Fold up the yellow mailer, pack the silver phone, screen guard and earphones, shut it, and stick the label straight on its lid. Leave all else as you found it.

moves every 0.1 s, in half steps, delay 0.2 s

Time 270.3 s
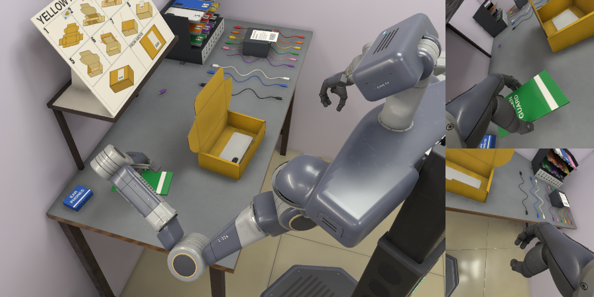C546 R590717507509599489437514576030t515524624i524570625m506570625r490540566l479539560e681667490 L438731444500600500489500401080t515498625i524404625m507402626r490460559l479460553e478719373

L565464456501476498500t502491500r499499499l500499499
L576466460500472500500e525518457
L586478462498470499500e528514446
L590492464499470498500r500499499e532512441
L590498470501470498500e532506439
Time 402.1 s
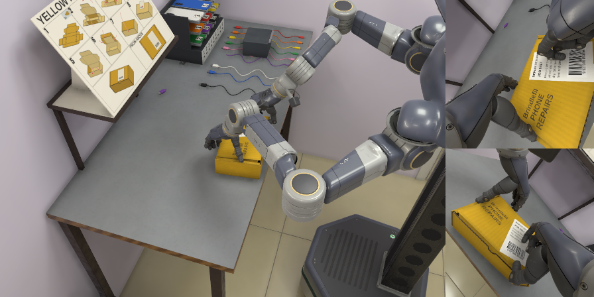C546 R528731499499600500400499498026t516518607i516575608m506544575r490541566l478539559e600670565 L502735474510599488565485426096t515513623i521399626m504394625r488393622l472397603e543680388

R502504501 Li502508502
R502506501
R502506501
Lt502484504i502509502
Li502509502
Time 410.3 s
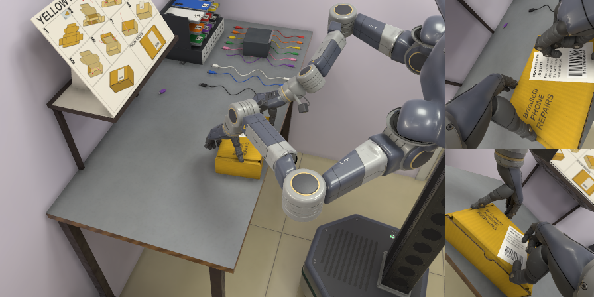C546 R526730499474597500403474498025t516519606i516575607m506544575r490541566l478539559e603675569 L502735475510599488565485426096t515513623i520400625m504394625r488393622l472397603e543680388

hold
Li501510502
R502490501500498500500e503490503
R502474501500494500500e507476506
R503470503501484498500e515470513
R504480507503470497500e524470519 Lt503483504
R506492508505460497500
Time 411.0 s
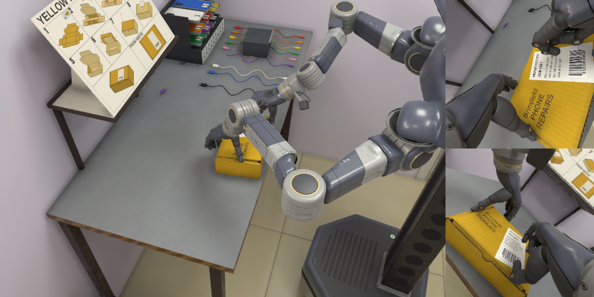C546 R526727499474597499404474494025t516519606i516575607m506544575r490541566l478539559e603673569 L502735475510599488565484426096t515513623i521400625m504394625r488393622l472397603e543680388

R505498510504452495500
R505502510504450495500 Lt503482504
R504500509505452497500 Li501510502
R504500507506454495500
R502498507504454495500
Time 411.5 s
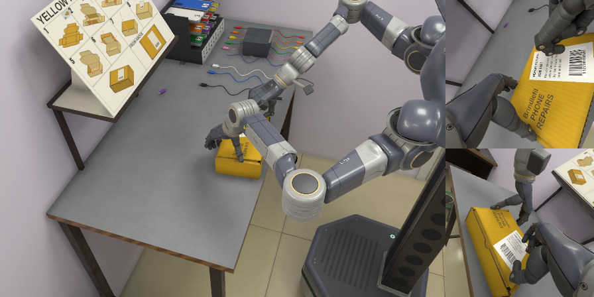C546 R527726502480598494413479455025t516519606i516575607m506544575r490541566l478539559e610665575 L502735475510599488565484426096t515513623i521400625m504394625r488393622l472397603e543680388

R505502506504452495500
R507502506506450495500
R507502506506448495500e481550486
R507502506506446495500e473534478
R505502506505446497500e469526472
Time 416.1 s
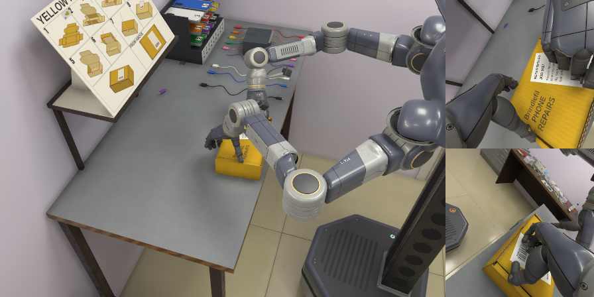C546 R530737500500600495502495400028t518516607i516575607m506544575r490541566l478539559e596686560 L502735474510599488565485426096t513513622i521402626m504394625r488393622l472397603e543680387

Rt497508498 Lt506484504i501507501
Lt506484504i501505501
Lt502489503i501501500m500504500r500504500l500504502
R496504491t496506499 Lt501487501i501496499m500512500r500512500l500510505
R495504494 Lt500487501i501495499m500512500l500510505
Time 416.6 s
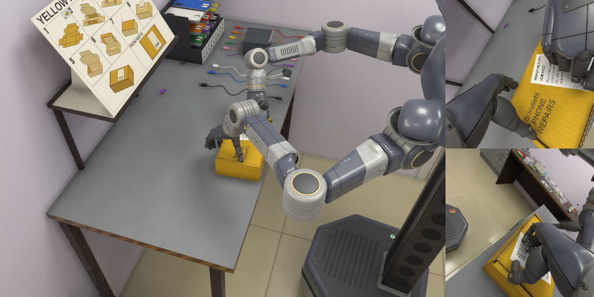C546 R531737500500600495502495400026t519518606i516575607m506544575r490541566l478539559e596685560 L502735475510599488565485426096t515511623i521404627m504394625r488393622l472397603e543680388

R495504496500500500500t495506499 Lt501489501m500512500r500511500l500511503
R494504498t494506499 L502510499t501483502i500498500m500512500r500511500l500511502
L500494500m500512500r500511500l500513501
L500476500t501484501i501500500m500504500r500511500l500512500
Rt497504499 L505464497505506504500t501487501i500499500m500498500r500511500l500504500
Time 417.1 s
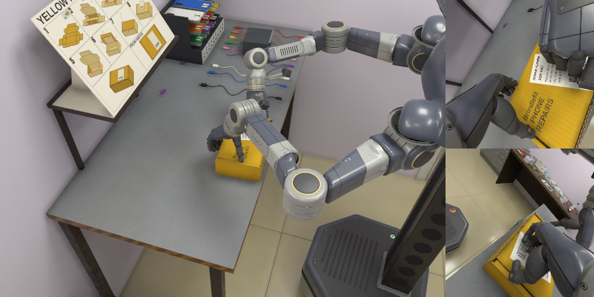C546 R530737500500600496502496400025t517520606i516575607m506544575r490541566l478539559e595685559 L503735474510599488565484426091t514509623i521396625m504410625r488409622l473414609e543679388

Rt499501500 L510458493507510504500t500489500r500511500l500504500
Rt500499501 L519468485512520503500t500489500r500505500
Rt501498501 L525480480515530504500t500491500i500499500r500504500
Rt502497501 L526488476519538506500t500502500i500501501m500501500r500489500l500495501
Rt502496501 L527492472520542504500t501498499i500506501m500504499r500485500l500484499
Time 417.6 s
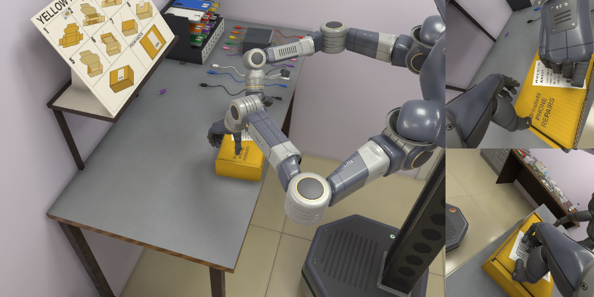C546 R529737500500600495502495400021t513524605i516575607m506544575r490541566l478539559e595685559 L505727473507599493558490420068t515486625i521397625m504410626r488426622l473425609e546679383

Rt503496502 L529492473520542504500t500499500i500502501m500503500r500503499l500493500e535546466
Rt503496502 L531492473520542504500t500496500i500508500m500510500r500507499l500505499e533544474
R503502503t503496502 L529492473519542506500t500497500i500510499m500512500r500511499l500511500e530548482
Rt503496502 L526494474519542506500t500497500i500510499m500512500l500508499e526546489
Rt503495502 L528494475520542504500i500509500m500505500e520540495
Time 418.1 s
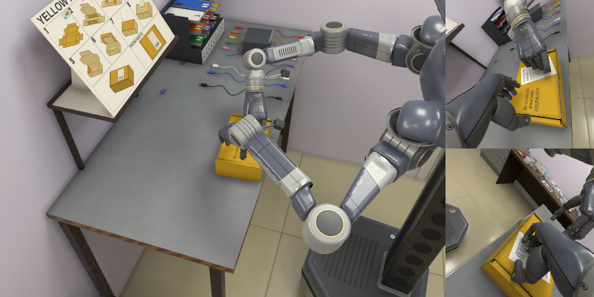C546 R529737499500600495502495400023t514521606i516575607m506544575r490541566l478539559e595685559 L512724466503599510524509403059t515482624i521401626m504415625r488423622l472418610e556691372

L526494474520540504500t500498500i500513500m500504500l500501500
Rt503496501 L524498476517536505500i500512500
Rt503496501 L520506483516530503500i500511500
L515516492515520500500t500496499i500499500m500502500
L509524498513510500500t501490498i500501499m500503499
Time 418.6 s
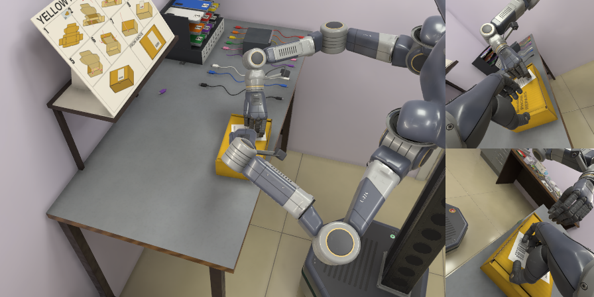C546 R529737499500600495502495400025t516519607i516575607m506544575r490541566l478539559e595685559 L518723459505596527486527405040t515479624i521421625m504427625r488427621l472425609e562703371

L503530503511504499500t500499500i500502500m500501500
L503532505509500496500t500498500i500506500e510524507
L505530506507500496500t499506501i500503500m500498500e511520505
L505526506507500498500m500498500e508518507
L503520505m500499500
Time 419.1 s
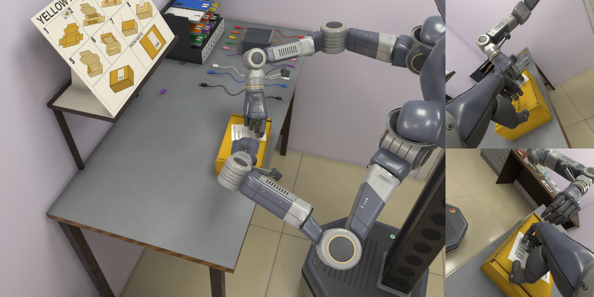C546 R529736499500600495502495400026t517518607i516575607m506544575r490541566l478539559e595685559 L520729459510592538477539411032t515474624i521426625m504429625r488427621l472425609e565711373

Rt501496500 L503516505
L504512507
L504506509
L505504510
Rt501497500 L505504510
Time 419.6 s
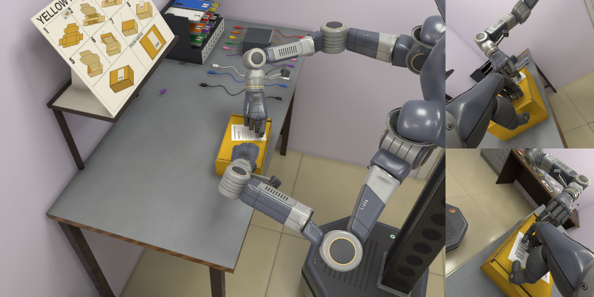C546 R529736499500600495502495400026t517518607i516575607m506544575r490541566l478539559e595685559 L521735460511591541478542412036t515478624i521428625m504428625r488427621l472425609e567714374

Lm500498501
hold
Lm500497502
Rt502498500 Lt501499500
L503504505t501498500m500497502
R503506503t503498500 L504504507
R504508501 Lm500497502
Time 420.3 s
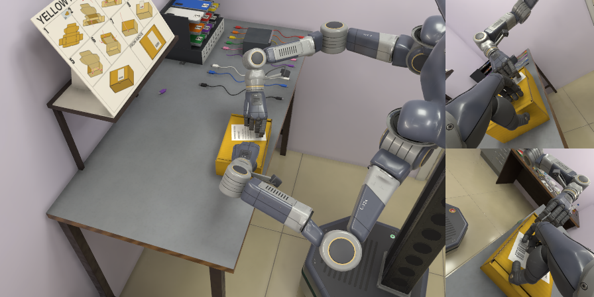C546 R529736499500600495502495400027t517518606i516575607m506544575r490541566l478539559e595685559 L521735461510590541478543412037t515480624i521428625m504429625r488427621l472425609e567715374

R502508499 L504504507
R503508497498500499500t503498500 L504504509t501497500
R504508495 L505504510t501496500
R504508493t502499499 L505504510
R502508492t502500499 L505506510t501494500
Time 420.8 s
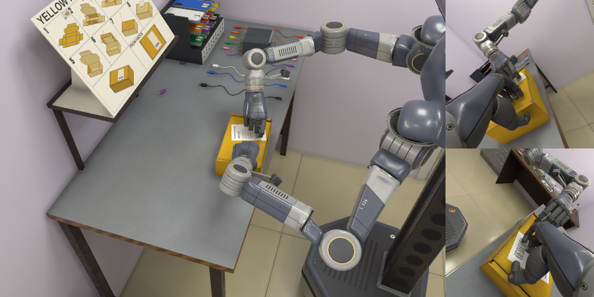C546 R529736499500600495502495400027t518517606i516575607m506544575r490541566l478539559e595685558 L521735462510591541478542412039t515482625i521428625m504427626r488427621l472425609e567715374

R502508492496500501500t501500499 L505506512t501493499
R502508494t500500499 Lt501492499
R502508494 L507506512t501491499
R502508492 L506506514t501490499
R502508492t499500499 L506506514t501488499m499499500
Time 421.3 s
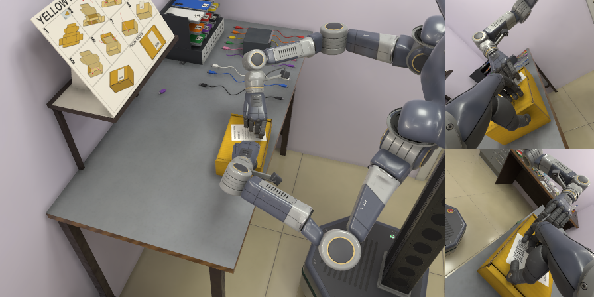C546 R529736497500600494502494400027t520518606i516575607m506544575r490541566l478539559e594686558 L521735462510591541478542412041t515483625i521428625m504427626r488427621l472425609e566715375

Rt498500499
Lt501486499
Lt501485498
Lt500486498m500502500
Rt499499500 Lm501502500
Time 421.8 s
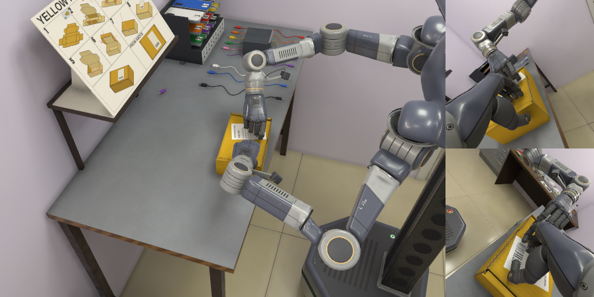C546 R529737496500600494502494400026t519519606i516575607m506544575r490541566l478539559e594686557 L521735463510591540478542412040t515482625i521428625m503425626r488427621l472425609e566715375

R506504502t498499500 L505504506
R507500506502500499500 L503504505t500485497m501503499
R508498509t499499500 L503504503m501505499
R508496509502500501500 L504502499
R509494513502500501500 L504500495m500508499
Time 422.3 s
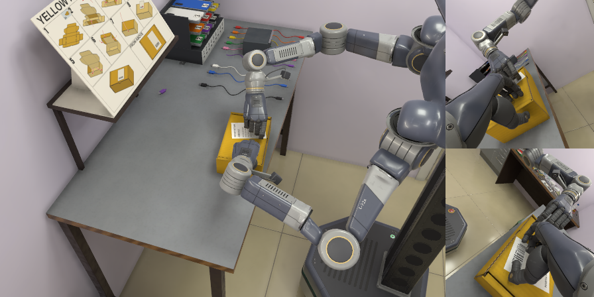C546 R529737497500600496502496400026t517518606i516575607m506544575r490541566l478539559e594685558 L521736464510591541478542412036t516476624i521428625m504422626r488427621l472425609e566715375

R508494515504500501500t499500500 Lt500493498m500509498
R506496516 L501502496t500496499m500509498
R506500514 L501502496t500498499m500509498
R505504510 Lt500499500
R503508503 Lt500501501m500508499
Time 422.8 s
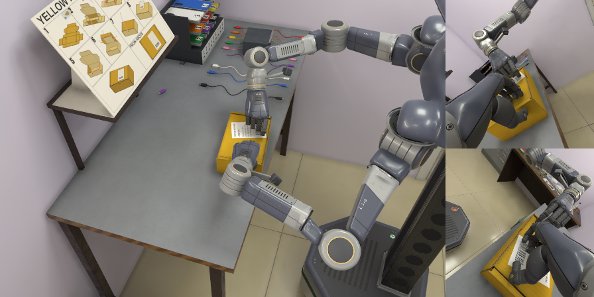C546 R531736501500600498502498400026t517518606i516575607m506544575r490541566l478539559e596684560 L521735463510590541477543412029t515471623i521428625m504426625r488427621l472425609e567715375

R502508501e495496496 Lt500502501
R502510501t501500500e495496496 L501504498t500503501
R502514501e499506498 Lt501504501
R502516499 Lt500505501
R502516494 L500504500t500504500
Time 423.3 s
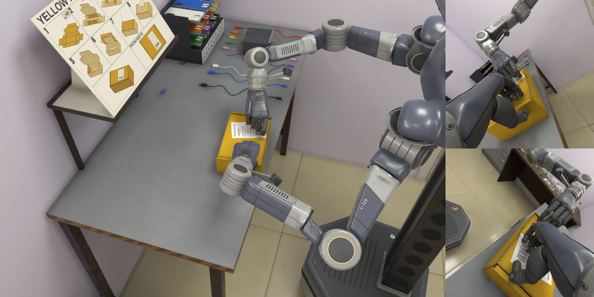C546 R531737502499600498502498400026t517519606i516575607m506544575r490541566l478539559e596684561 L522735462510590542477543413031t515474624i521428625m504428625r488427621l472425609e567716375

R500516492t501499501 L499504502
R501516490 L501504502
R502516486 Lm500504499
R502518486t498500501 L501506502m500503499
R504518487 Lm500502499
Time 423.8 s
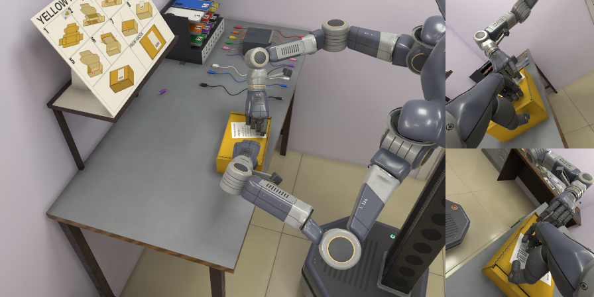C546 R530737501499600499502499400026t518518606i516575607m506544575r490541566l478539559e596684560 L522735463510590541477543412034t515478624i521428625m504431625r488427621l472425609e567716375

R503518488t497500501 L501504502m500501500
R501518488499498498500 L501504502m500500501
L501504502m500499501
Lm500498501
Lm500497502
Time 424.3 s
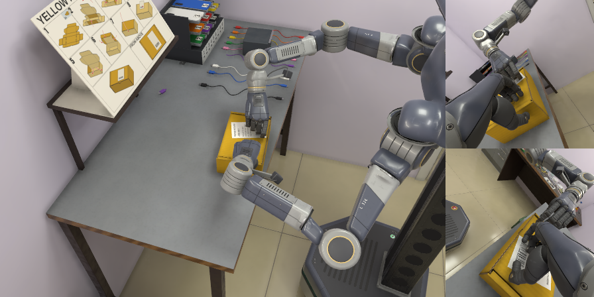C546 R530737499500600499502499400026t517519606i516575607m506544575r490541566l478539559e595684559 L522735464510590541478543412034t515479624i521428625m504432624r488427621l472425609e567716375

Lm500496502
R503516497
R503510497 L501506502m500495502
R502504499 Lm500495502
R502496499 L501508502m500494503
R502490501
R501484502
R503484505t501500500 L503510505m499495503
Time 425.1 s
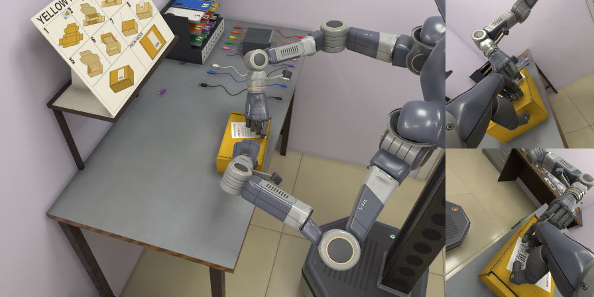C546 R530736498500600499502499400026t515518607i516575607m506544575r490541566l478539559e595684559 L522735463510590542478543413035t515479624i521428625m504429624r488427621l472425609e567716375

R502490513
R502496521t501500499
R501500525498500501500
R500502523
R500506515 Lm500495503
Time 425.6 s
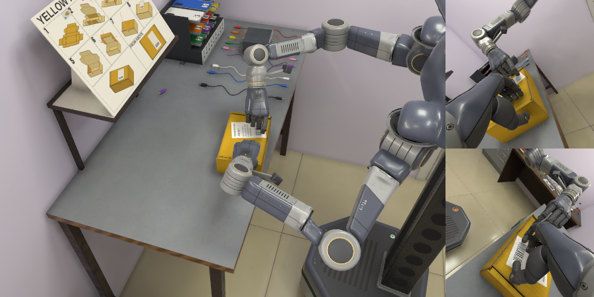C546 R531734501500600498503498400026t516518607i516575607m506544575r490541566l478539559e596683560 L522735463510590542478543413036t515479624i521428625m504428625r488427621l472425609e567716375

R503512505
R502516501e499502498
R501514502
R501512502
R502514501
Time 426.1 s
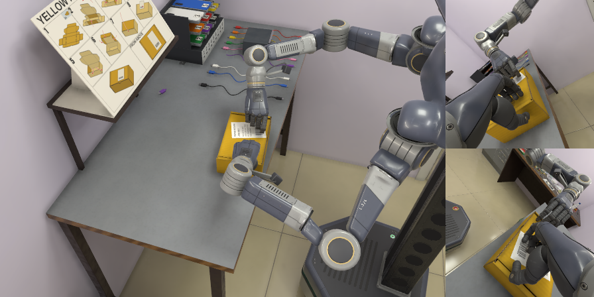C546 R530737504500600497502497400026t516518606i516575607m506544575r490541566l478539559e597684561 L522735464510590542478543413036t515479624i521428625m504428625r488427621l472425609e567716375

R502514501t501500500
Rt501500501
hold
Rt501499501
Rt500499501 Lm500496502
R502514499
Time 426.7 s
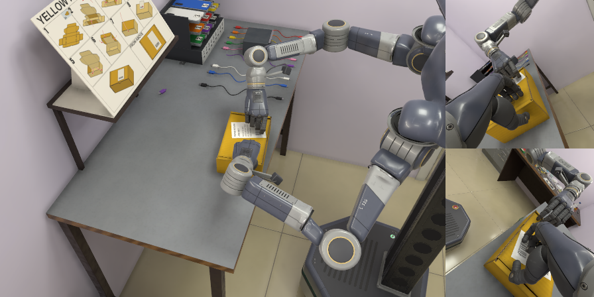C546 R530737504499600498502498400026t517519606i516575607m506544575r490541566l478539559e596685561 L522735464510590542478543413036t515479624i521428625m504427626r488427621l472425609e567716375

R503514497t499499501 L502510507
R504514493 L504510507
R503514490 L504510507
R503514490t499500501 L504510507m500497501
R503514490 L504508509
R503514490
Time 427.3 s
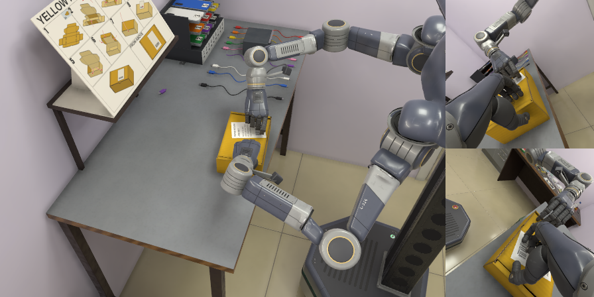C546 R530737503499600498502499400026t516518606i516575607m506544575r490541566l478539559e596685560 L522735464510590542478543413037t515479624i521428625m504427626r488427621l472425609e567716376

R501514488 L504508507
R502514486t499501501 L504508507t501497500
R503514484t499502500 L504508507e496496501
R503516482494498498500 L504508509t501495500m500499501e496496501
R503516482 Lt501494500
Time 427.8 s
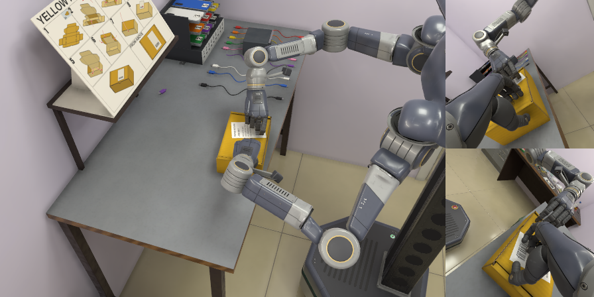C546 R530737502499600499502499400028t517517607i516575607m506544575r490541566l478539559e596685560 L522735465510590541478543412040t515482624i521428625m504426625r488427621l472425609e566716376

R503516482t498504500 Lt501493500
Rt498505499 Lt501491499
Rt498506499 Lt501490499
Rt498507499 Lt501489499m500499501
Lt501489499
R504516480t498508498 L504508507t501488499m500500501
R504516478 L504508509
R505516476t498509498 Lt501487498
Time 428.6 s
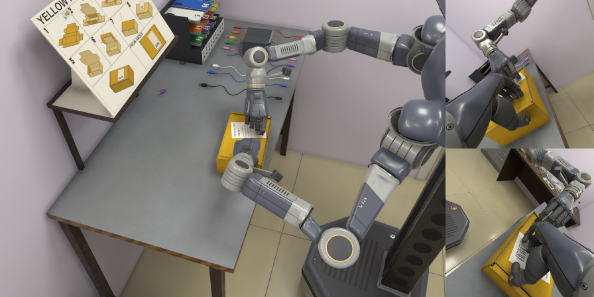C546 R530737502499600498501498400029t517515607i516575607m506544575r490541566l478539559e596685560 L522735465510591541478542412041t515483625i521428625m504426625r488427621l472425609e566715375

R503516474 L505510510t501485498m500500501
R504516472t498510497 L505510512t501484498
R505516470t498511497 Lt501483498
L505510512t502482497
R505514468t497512497 Lt502481497
L505510512t502479497
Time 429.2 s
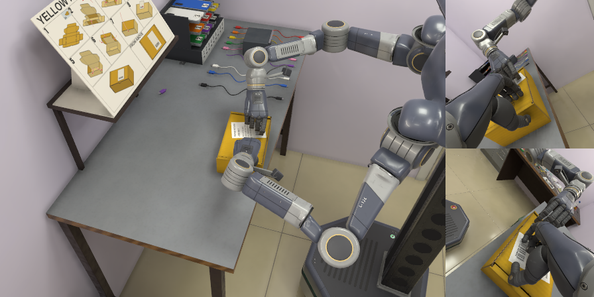C546 R530737502499600499501499400029t518515607i516575607m506544575r490541566l478539559e596685560 L522735466509591540478542412041t515484625i521428625m504428625r488427621l472425609e566715376

hold
Rt498512497 Lt502477496
Lt502476496
Lt502475495
R506514471 Lt502474495m499498502
R505514474 Lt502473495
R504512478 L505510510t502473494
R504512480t499512497 Lt502472494
R506510481 L503510511
R506506481 L504510509t502472493m499500501
Lm499501501
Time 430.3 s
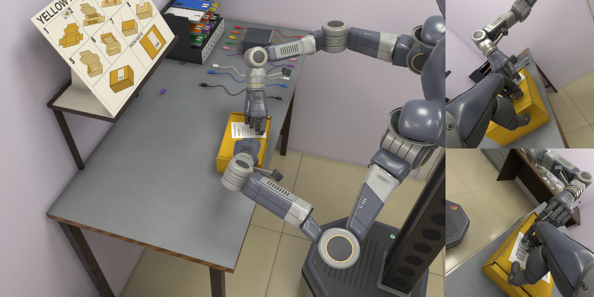C546 R530737502499600498501498400028t518516607i516575607m506544575r490541566l478539559e596685560 L522735465509591541478542412040t515482625i521428625m504426626r488427621l472425609e566715375

R504502480 Lt502473493
R506500481 Lt503473493m499503501
R506498481t500511497 L505508510m499504500
R506496481 L504508509t503473492
R506496481498498499500 Lm500505500
R505496483t500511496 Lt503473493m500506500
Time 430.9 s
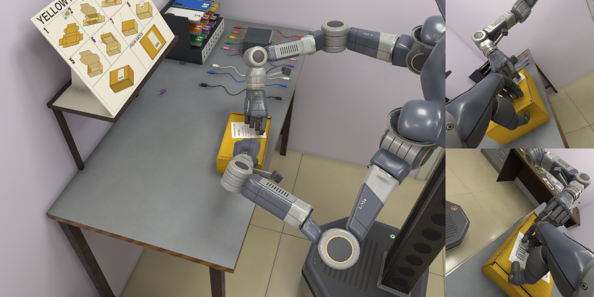C546 R530736502500600498502498400028t518517608i516575607m506544575r490541566l478539559e596685560 L522735465510591541477542412039t515480625i521428625m504424626r488427621l472425609e566716375

R505496483t500511495 Lm500507500
L505508512m499508499
Lt502473492m499509499
hold
R506494481t499511494 Lm499510499
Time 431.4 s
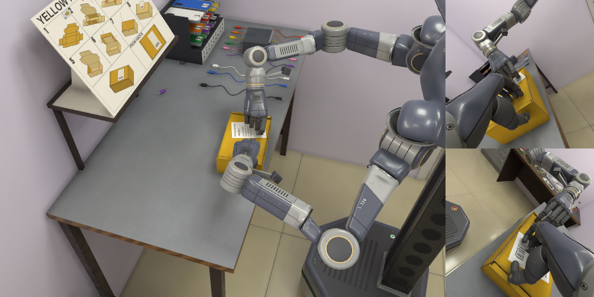C546 R530736502500600498502498400027t519517608i516575607m506544575r490541566l478539559e596685560 L522735465510590541477543412038t515479624i521428625m504424626r488427621l472425609e566716375

R506492481t498511494e495492494
R505490483 L505508512m500511498
R503490482 Lm500511498
R504490480 Lm500512498
Rt496508494 Lt503472492
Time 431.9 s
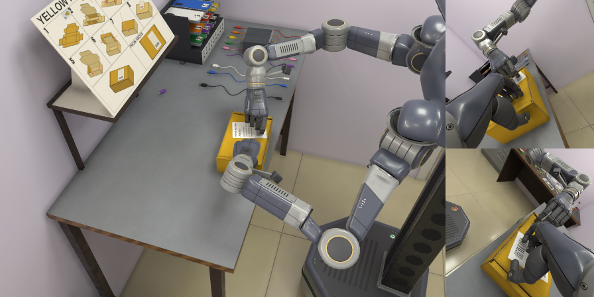C546 R530736502500600498502498400025t520519607i516575607m506544575r490541566l478539559e596684560 L522735465510591541477542412038t515479624i521428625m504425626r488427621l472425609e566716375

Lm500513498
Rt496506495
R501506488 Lm500514498
R499510498t497499500 Lm500514497
Rt499497502 Lm501516496
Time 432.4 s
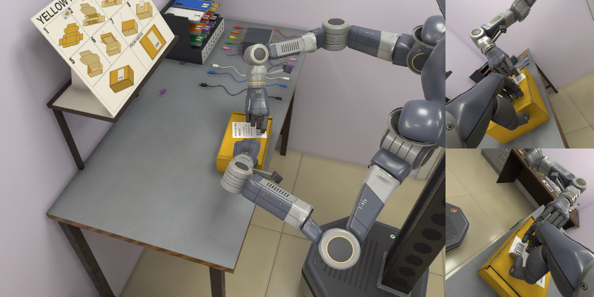C546 R530733500500600497502497400017t517528601i516575607m506544575r490541566l478539559e596683560 L522735465510590542477543413034t515476624i521428625m503425626r488427621l472425609e566716376

Rt499496502 Lt501487495m501517495
Rt500494503 Lt501489497m501518495
R503502503t500494504 Lt500491497
R503502505t501494503 Lt500493498m501518494
R503504505 Lt500495498m501518494
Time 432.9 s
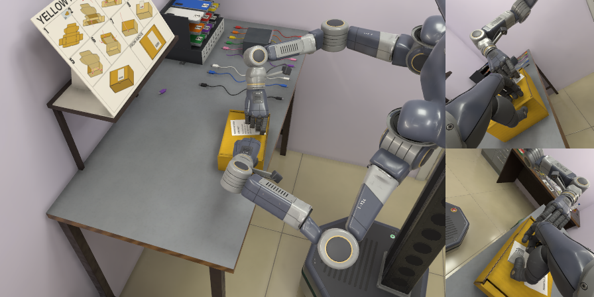C546 R530734500500600497502497400021t516523604i516575607m506544575r490541566l478539559e595683559 L522735466510590542477544413026t517467622i521428625m503425626r488427621l472425609e566716376

R501504504 Lt500496499
R501504504 Lt499498500
R501502504 Lt499499500
Lt499500500m500512497
Lt499502501m500510498
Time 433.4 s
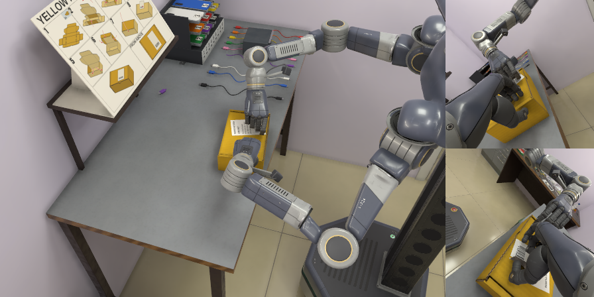C546 R530736501500600497502497400026t517518606i516575607m506544575r490541566l478539559e596684560 L522735466510590542477543413026t516470623i521428625m504431624r488427621l472425609e566716376

R502500501 Lt499503501m500509499
Lt499503501m501508499
Lt499503500m501506499
Lt499503500m501505499
Lt499503500m500504500
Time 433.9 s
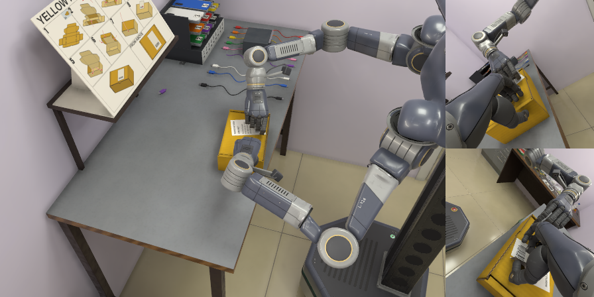C546 R530736501500600497502497400026t517518606i516575607m506544575r490541566l478539559e596684560 L522735466510590542477543413029t515475624i521428625m504433624r488427621l472425609e566716376

R502500499 Lt500503500m500503500
Lm500502501
Lm500501501
hold
Lm499500502
R501500502t500504500i500496500 Lm499500502
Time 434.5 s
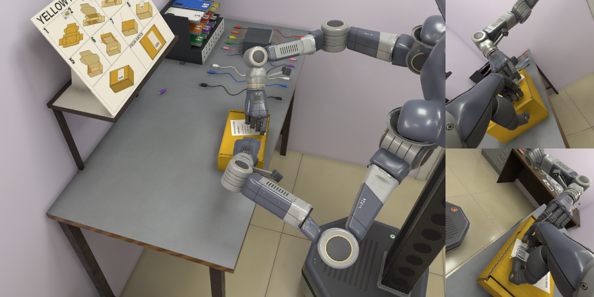C546 R530736501500600497502497400026t517518606i516575607m506544575r490541566l478539559e596684560 L522735466510590542477543413034t515478624i521428625m505432624r488427621l472425609e566716376

R501500504 Lm499499502
R500500506i500496500 Lm500498502
R500500508t500502500i500496500
R502500509i500496500 Lm500497503
R502500507t500498500i500496500
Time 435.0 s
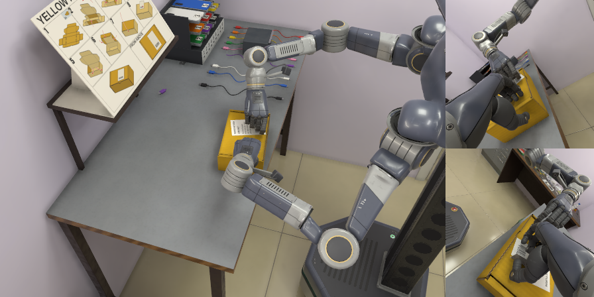C546 R530736502500600497502497400021t516522606i517572607m506544575r490541566l478539559e596684560 L522735466510590542477543413034t515478624i521428625m504431624r488427621l472425609e566716376

R502500507t500496500i501496500 Lm500496503
R502500507i501496500
R502500507502500501500i501496500 Lm500495503
R502500507i500496500
R500498508i500496500 Lm500495503
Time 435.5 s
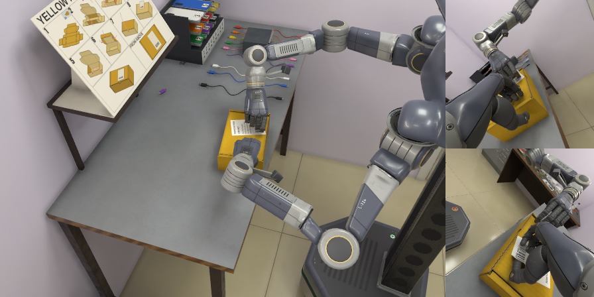C546 R530736503500600497502497400020t517520606i518566607m506544575r490541566l478539559e596685560 L522735466510590542478543413035t515478624i521428625m504430625r488427621l472425609e566716376

R500498508i500496500 Lm499494503
R502500507i501496500
R502500507i501496500 Lm499493503
R502500507i501496500
R500500508i500496500 Lm500493503
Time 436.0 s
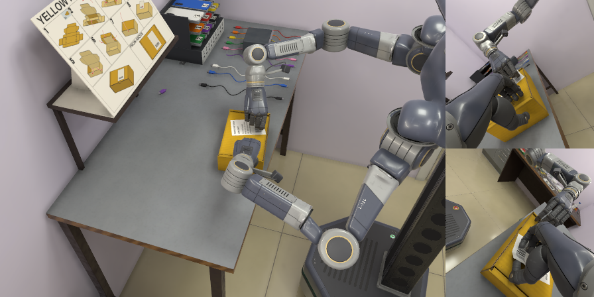C546 R530736505500600498502498400018t517519606i518560607m506544575r490541566l478539559e597684561 L522735465510590542478543413035t515478624i521428625m504430625r488427621l472425609e566716376

R500500506i500496500
Ri500496500
Ri499500500
Rt500503500i500498499m500500499
Ri500497500m499500500
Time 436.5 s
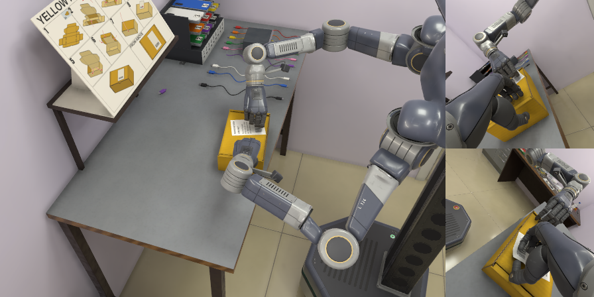C546 R530736506500600498502498400015t517519606i519554608m506544575r490541566l478539559e597685561 L522735466510590542478543413036t515478624i521428625m504427625r488427621l472425609e566716376

Rt500504500 Lm500496502
Rt501505500
R503500503t501505500i500499500 Lm500497502
Rt501505500
Rt500505500
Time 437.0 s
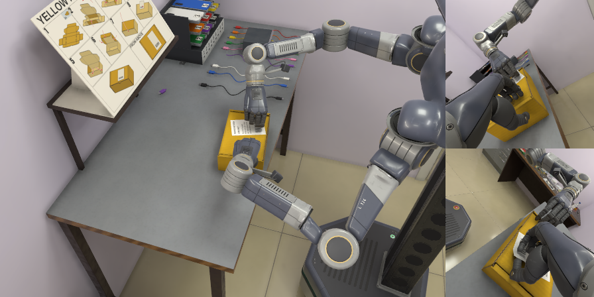C546 R530736506500600498502498400009t517524606i519551608m506543574r490541566l478539559e597685561 L522735466510590542478543413036t515478624i521428625m504426625r488427621l472425609e566716376

Rt500505500
Rt500505500 Lm500498502
Rt500505500
Rt500505500
Rt500505500
